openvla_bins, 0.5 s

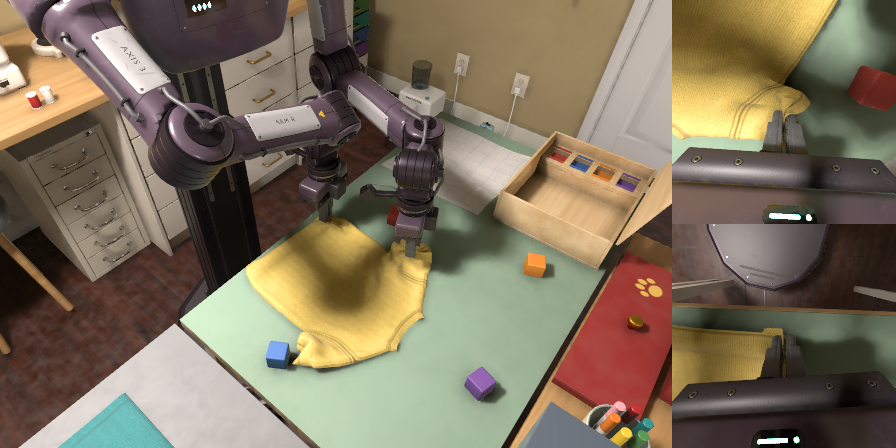R -23 -21 1053, 2 69 73, 54 -62 57, 4. L 152 51 974, 7 70 71, 29 -70 65, 4. Base. Camera 759, -1 -70 -72

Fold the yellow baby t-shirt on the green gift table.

123 123 116 141 140 127 13 118 118 102 136 155 148 12 128 128 128
